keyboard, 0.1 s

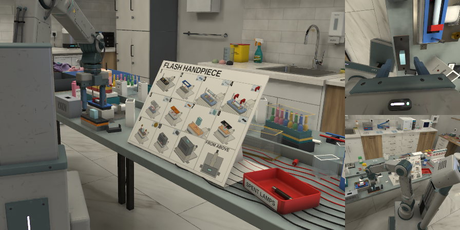R -289 297 1267, 0 100 0, 76 0 65, 62. Base. Camera 384, 1 25 97, 100 -2 0

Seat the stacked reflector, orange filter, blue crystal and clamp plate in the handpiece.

> d1 f14
